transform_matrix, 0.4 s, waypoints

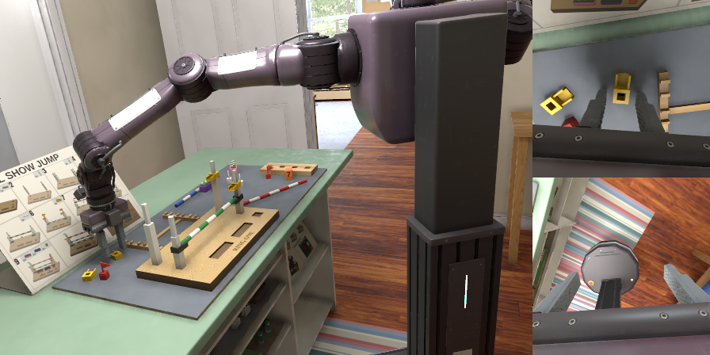R 420 -136 1099, 0 0 -100, 0 -100 0, 110. L 165 772 857, 0 0 -100, 68 -73 0, 38. Base. Camera -910 472 1379, 93 -10 -34, -15 -98 -11
right matrix: 1.000 0.000 0.002 0.420 0.000 -1.000 0.000 -0.136 0.002 0.000 -1.000 1.099; gripper: 0.110
left matrix: 0.729 0.684 -0.003 0.165 0.684 -0.729 0.002 0.772 -0.001 -0.004 -1.000 0.857; gripper: 0.038
base: 0.000 0.000 0.000

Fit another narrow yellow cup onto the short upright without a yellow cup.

right matrix: 1.000 0.000 0.002 0.420 0.000 -1.000 0.001 -0.136 0.002 -0.001 -1.000 1.099
left matrix: 0.729 0.684 -0.003 0.166 0.684 -0.729 0.004 0.772 0.000 -0.005 -1.000 0.843
